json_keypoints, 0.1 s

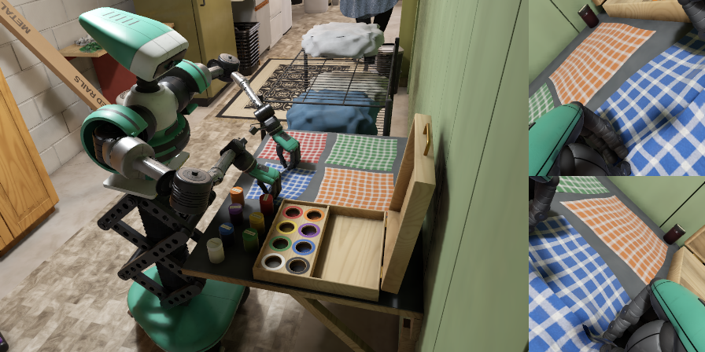R 417 48 16, 6 4 -100, 98 19 7, 0, tips 17 30 124, 20 44 123, 3 44 124, -13 48 121, -27 49 110. L 426 232 15, -1 -3 -100, -95 31 0, 4, tips 16 -39 123, 21 -56 124, 4 -59 125, -12 -53 122, -27 -55 109. Base. Camera 777 -1036 837, -28 79 -55, 96 28 -8
{"right": {"points": [409.8, 43.2, 135.4, 407.3, 45.8, 15.0, 426.9, 49.6, 16.3], "thumb": [16.5, 30.2, 123.8], "index": [20.4, 44.2, 123.5], "middle": [3.3, 43.6, 123.8], "ring": [-13.0, 47.6, 121.3], "little": [-27.2, 49.2, 109.7]}, "left": {"points": [427.4, 235.4, 134.5, 415.2, 235.1, 14.6, 437.7, 227.9, 14.6], "thumb": [16.1, -38.6, 122.8], "index": [20.6, -55.8, 124.5], "middle": [4.1, -58.7, 124.7], "ring": [-12.3, -53.1, 121.6], "little": [-27.4, -55.0, 109.2]}, "base": [0.0, 0.0, 0.000]}

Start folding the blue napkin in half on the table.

{"right": {"points": [410.9, 43.4, 135.5, 408.4, 45.9, 15.2, 428.0, 49.7, 16.5], "thumb": [18.1, 58.2, 113.3], "index": [18.9, 31.7, 117.5], "middle": [4.8, 39.1, 121.3], "ring": [-12.9, 47.4, 121.2]}, "left": {"points": [427.2, 236.3, 132.7, 416.1, 235.6, 12.8, 435.2, 229.4, 12.7], "thumb": [16.1, -43.1, 121.3], "index": [20.6, -52.8, 123.5], "middle": [4.1, -57.1, 124.5], "ring": [-12.3, -53.9, 121.6], "little": [-27.3, -55.3, 109.2]}, "base": [-0.2, 0.0, 0.000]}
